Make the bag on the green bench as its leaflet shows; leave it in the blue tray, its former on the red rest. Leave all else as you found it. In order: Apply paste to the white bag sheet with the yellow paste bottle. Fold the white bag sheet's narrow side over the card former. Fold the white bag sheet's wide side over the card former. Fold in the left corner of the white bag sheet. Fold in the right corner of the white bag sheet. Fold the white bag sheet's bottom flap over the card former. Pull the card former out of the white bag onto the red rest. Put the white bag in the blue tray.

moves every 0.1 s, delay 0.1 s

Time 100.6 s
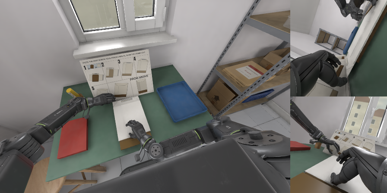C553 R477642302437571533475442578038t513515601i518565605m503566605r490566602l477568592e580604288 L443642350545574549417555494040t513487604i518435605m503434605r489434602l477432592e400588264

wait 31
L503506499
L506512499
L511513500
L513509502
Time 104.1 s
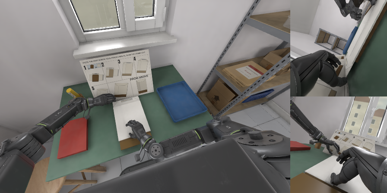C553 R477642302437571533475442578038t513515601i518565605m503566605r490566602l477568592e581604288 L444645350545574549417555494040t513487604i518435605m503434605r489434602l477432592e402589265

L515505503
L515501504
L512496503
L508490502
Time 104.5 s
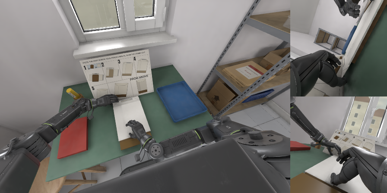C553 R477642302437571533475442578038t513515601i518565605m503566605r490566602l477568592e580604288 L448646351545574549417555494039t512486604i518435605m503434605r489434602l477432592e404590266

L506486500
L506484498
L508486496
L511488494
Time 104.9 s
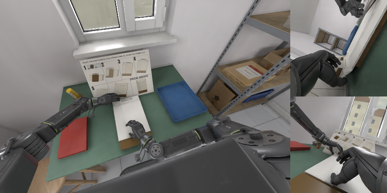C553 R477642302437571533475442578038t513515601i518565605m503566605r490566602l477568592e581604288 L450643351545574549416555494040t513487604i518435605m503434605r489434602l477432592e402588265

Rt496490500 L512493493t500500501
L513498493
L511505494
L508510495t500498500
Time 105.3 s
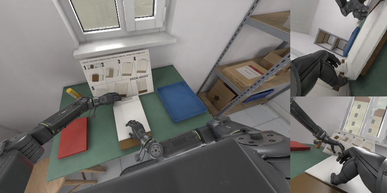C553 R477642302437571533475442578038t513515601i518565605m503566605r490566602l477568592e581604288 L454641349545574549417555494041t513488605i518435605m503434605r489434602l477432592e400588264

L505509497
hold
hold
Rt496491501 Lt501499499
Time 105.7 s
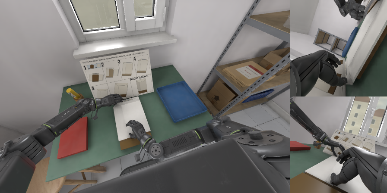C553 R477642302437571533475442578038t513515601i518565605m503566605r490566602l477568592e580604288 L455643349545574549417555494039t512486605i518435605m503434605r489434602l477432592e401590264

hold
hold
L499499500t501501500
L498499500
Rt496491500 L497502500
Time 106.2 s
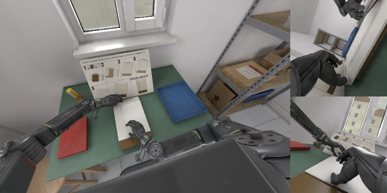C553 R477642302437571533475442578038t513515601i518565605m503566605r490566602l477568592e580604288 L455643349545574549417555494038t513485604i518435605m503434605r489434602l477432592e401590264

L497506500
Rt496492500 L496510499t501502500
Rt496492501 L496513499
Lt501506501
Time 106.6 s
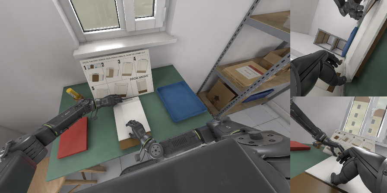C553 R477642302437571533475442578038t513515601i518565605m503566605r490566602l477568592e580604289 L454644349545574549417555494034t512481603i518435605m503434605r489434602l477432592e402590264

L499509500t502510502
Rt497492500 Lt503514503
Lt504517503
Lt505519503
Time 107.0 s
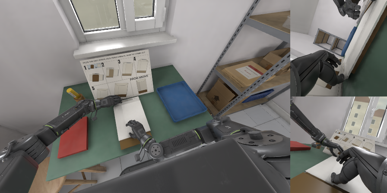C553 R477642302437571533475442578037t513516601i518565605m503566605r490566602l477568592e580604289 L453646349545574549416555494029t510476602i518435605m503434605r489434602l477432592e402591265

Rt497493501 Lt506522503
Lt506523502
Rt497493501 Lt506525502
Rt497493501 Lt507526501
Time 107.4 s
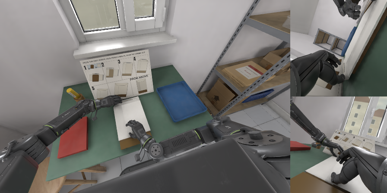C553 R477642302437571533475442578036t513517601i518565605m503566605r490566602l477568592e580604289 L453645349545574550416555494031t511478603i518435605m503434605r489434602l477432592e402591265

Lt507528501
Rt497494501 Lt508529500
Rt497493501 Lt508531499
Lt509532499
Rt497492501 Lt509532498
Lt509531498
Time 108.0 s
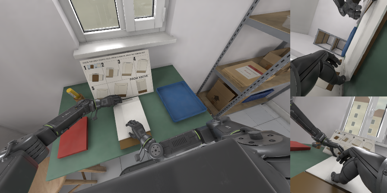C553 R477642302437571533475442578036t513517602i518565605m503566605r490566602l477568592e580605289 L453645349545574550416555494034t511481604i518435605m503434605r489434602l477432592e402591265

Rt497491501 Lt510532497
Rt497491502 L498507501t510533497
L498495500t511533497
R500500501 L499482499t511532497
R501489501t496490501 L503470492498497497500t511528497
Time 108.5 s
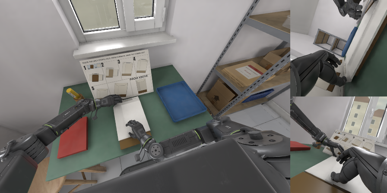C553 R477642302437571533475442578036t514517603i518565605m503566605r490566602l477568592e580604289 L453643349545575549416554494050t515497605i518435605m503434605r489434602l477432592e400589264

R503476502t496490501 L511463481497494494500t507512497
R513470507504496499500 L521468466496491493500t495486502
R525471513507491498500t501500501 L530479454495490492500t492481503
R534479519510486496500t502504500 L535490447494489491500t492483502
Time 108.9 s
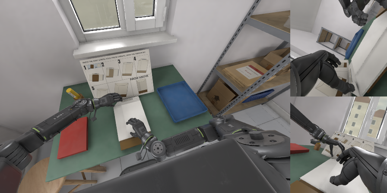C553 R480635304437571532472440575045t510508604i518565605m503566605r490566602l477568592e586600290 L459634341545574550420559485052t517499604i518435605m503434605r489434602l477432592e392587255

R539487523512483495500t502505500 L537496446494489491500t495488500
R540493524513481495500 L537498445494489491500
R540496524514481495500 L536499445495490491500
R538498527514480494500 L533504448496492492500
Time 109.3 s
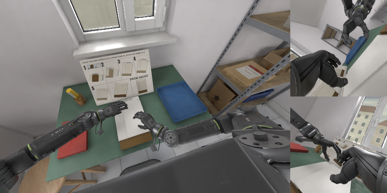C553 R492631311435570530456433560041t512512604i518565605m503566605r490566602l477568592e599586292 L470633324546573551429564472041t513488604i518435605m503434605r489434602l477432592e389591242

R534499531514480494500e524461503 L528511455497494494500t500499500
R525500536514480494500e512469509 L519519469
R515502541513481493500 L510524483499498498500
R503503544513481493500 L503525492
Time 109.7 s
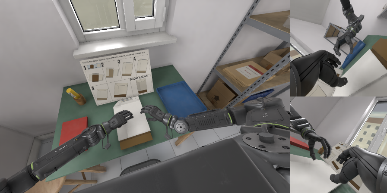C553 R500631322433569526441429538041t512512604i518565605m503566605r490566602l477568592e604575295 L477637313547572551434567466040t513487604i518435605m503434605r489434602l477432592e393598232

R494504546513481493500 L499522496
R488503545514480493500 L498515497
R485503545514480493500 L498509497
R485503545514480493500 Lt501506501
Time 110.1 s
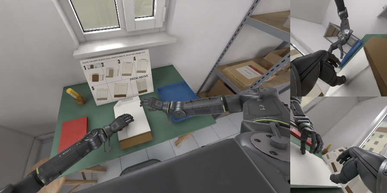C553 R498632336433570522431429513041t512513604i518565605m503566605r490566602l477568592e597572304 L476642312547572552434567466032t511480603i518435605m503434605r489434602l477432592e395601230

R485504545514481494500e456483539 Lt502509502
R485504544514481494500 Lt503512502
R485505544514481493500 Lt503514502
R485508544514480493500 Lt504516502
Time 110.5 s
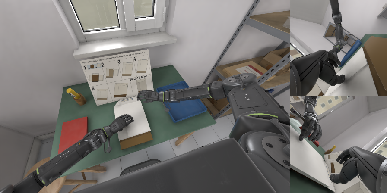C553 R493634350432571519426433488041t512513604i518565605m503566605r490566602l477568592e583567316 L476643312547572552434567466031t511478603i518435605m503434605r489434602l477432592e395601230

R486513542514481493500 Lt504517502
R488520536513481494500 Lt505519502
R490524528512483494500 Lt505520501
R494520517509488496500 Lt505521501
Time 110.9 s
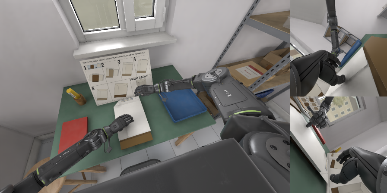C553 R489640362434573515428442464041t512513604i518565605m503566605r490566602l477568592e565570322 L476642312547572552434567466032t511479604i518435605m503434605r489434602l477432592e395601230

R496512508 Lt506523501
Lt506524501
R500502500501500499500 Lt506526500
Lt506527500
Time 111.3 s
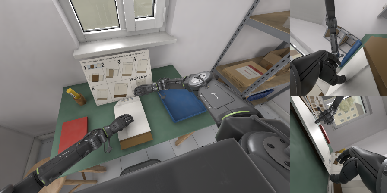C553 R488643364434574514429445457041t512513604i518565605m503566605r490566602l477568592e558574322 L476642312547572552434567466033t511481604i518435605m503434605r489434602l477432592e395601230

Lt507527499
R500501500 Lt507528499
R498507499 Lt508529498
R495512498 Lt508529498
R491512497 Lt508529498
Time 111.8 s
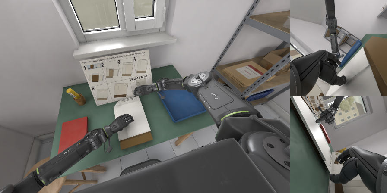C553 R488645364434574514428445457041t512513604i518565605m503566605r490566602l477568592e557575321 L477642312547572552434567467035t511482604i518435605m503434605r489434602l477432592e395601230

R488509496 Lt508530498
R486504495 Lt509529498
R486501495 Lt509530497
R489496496t502500501 Lt510526498
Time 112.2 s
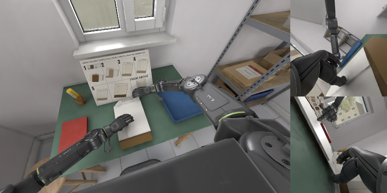C553 R484647363435574515428445457039t511514604i518565605m503566605r490566602l477568592e554577321 L477642312547572552434567467036t511483604i518435605m503434605r489434602l477432592e395601230

R492491497 Lt510528498
R494487497 Lt510524498
R496484495t502500500 Lt511523498
R496486492t501500500 Lt510521498
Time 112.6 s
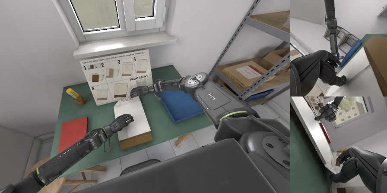C553 R482644362435574515428445457040t513513605i518565605m503566605r490566602l477568592e556574321 L476642312547572552434567467035t512482603i518435605m503434605r489434602l477432592e395601230

R495488489 Lt505521499
R494493487t499500500 Lt508519499
R493498486 Lt504517500
R495504488 Lt506516500
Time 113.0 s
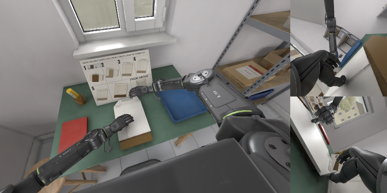C553 R480641358435574515428445457041t513512605i518565605m503566605r490566602l477568592e559571322 L476642312547572552434567467035t512482602i518435605m503434605r489434602l477432592e395601229

R496509491t499501499 Lt501516500
R498509495t500502499 Lt501516500
Lt503516500
hold
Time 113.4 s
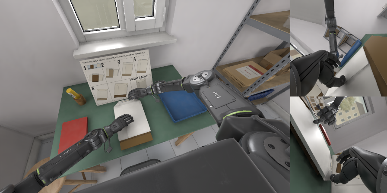C553 R479644357435574515428445457039t512514604i518565605m503566605r490566602l477568592e559573322 L477643312547572552434567466034t511482601i518435605m503434605r489434602l477432592e396601229

hold
Rt501500501 Lt504515501
Lt504515501
Rt502499501 Lt503515501
R500499499 Lt500515501
R501499500t502498500 Lt503515501
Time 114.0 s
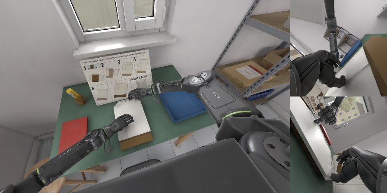C553 R479644357435574515428445457038t511515604i518565605m503566605r490566602l477568592e559573322 L477643312547572552434567466035t511482600i518435605m503434605r489434602l477432592e395601230

R502503501t503498500 Lt502515501
R503507502t503498500 Lt503516501
R503511502t502497500 Lt504516501
R503513502t502495501
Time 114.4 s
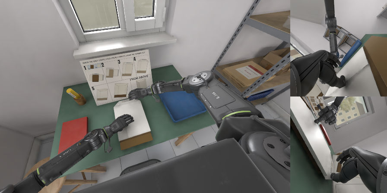C553 R480644357434574515428445457035t512518604i518565605m503566605r490566602l477568592e558574322 L477643312547572552434567466035t511482600i518435605m503434605r489434602l477432592e396601230

R502512501t503491501
Rt504488502 Lt504516501
Rt505484503
Rt506481503
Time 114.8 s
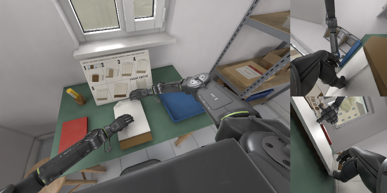C553 R481646358434574515428445457029t510524602i518565605m503566605r490566602l477568592e557576322 L476643313547572552434567467036t511483600i518435605m503434605r489434602l477432592e395601231

Rt506478503 Lt504516502
Rt507476502
Rt507474502 Lt504515501
Rt508472501 Lt504516501
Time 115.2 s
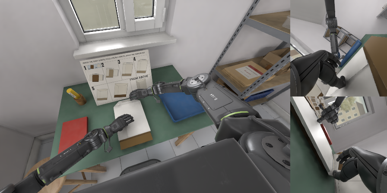C553 R481646358434574515428445457030t511523603i518565605m503566605r490566602l477568592e557576322 L476643313547572552434567467035t511482601i518435605m503434605r489434602l477432592e395601231

Rt508471501
Rt509470500
Rt509469499
Rt509468499
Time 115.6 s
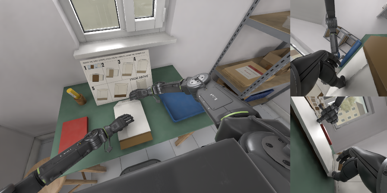C553 R480646358434574515429445457033t512520603i518565605m503566605r490566602l477568592e557576322 L477643313547572552434567467035t511482600i518435605m503434605r489434602l477432592e396601231

Rt509468498
Rt510468498 Lt505517501
Rt510468498
hold
R502507500t511468497 Lt505517502
R502500501t511470497 Lt505516502
R502491501t512471497 Lt505517502
R504485502499497500500t513474497 Lt505516501
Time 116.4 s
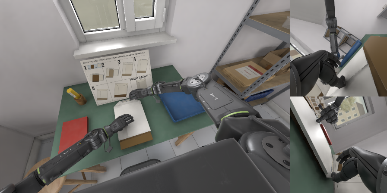C553 R480645358434574515428445457037t513516604i518565605m503566605r490566602l477568592e558574322 L477643313547572552434567467035t511482601i518435605m503434605r489434602l477432592e396601231

R505483504499493500500t510480497
R504490509499490501500t503497499
R505500512500489500500t493514502
R504505509500491500500t491517503
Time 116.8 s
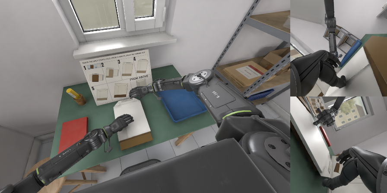C553 R481641359433574510432445452057t523496602i518565605m503566605r490566602l477568592e555573322 L476642312546572551434567466035t512483601i518435605m503434605r489434602l477432592e395601230

R503505505t493514502
hold
Rt497504500 Lt503516501
hold
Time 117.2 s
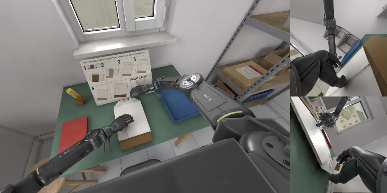C553 R482642361433574506435445448041t514512605i518565605m503566605r490566602l477568592e550577321 L477642312547572552434567466035t512483600i518435605m503434605r489434602l477432592e395601230

R500499499
R499500499
R498506498
R496512497
R493513495
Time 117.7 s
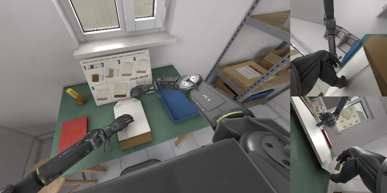C553 R482643361433574506435445448040t512513605i518565605m503566605r490566602l477568592e548578320 L477642312547572552434567466036t512483600i518435605m503434605r489434602l477432592e395601230

R490511493
R488506492
R488502491
R491494493t501499500
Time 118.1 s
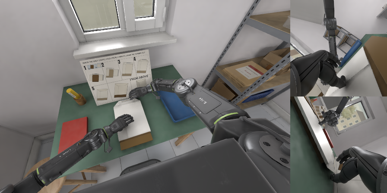C553 R479647359433574506435445448039t511514604i518565605m503566605r490566602l477568592e546580319 L477643312547572552434567466036t512483600i518435605m503434605r489434602l477432592e395601230

R494486495e515487507
R498479495t502499500e522482509
R499476492t502501500
R500476487
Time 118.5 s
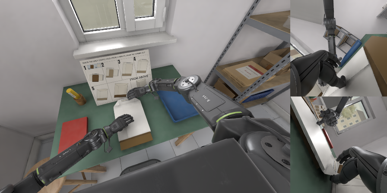C553 R477643358433574506435445448043t512510604i518565605m503566605r490566602l477568592e552575321 L477642312547572551434567466036t512483600i518435605m503434605r489434602l477432592e395601230

R500479483499500500500t502504500
R499482480497503500500
R498486478493508501500t501504500
R498491478490512502500t501503500
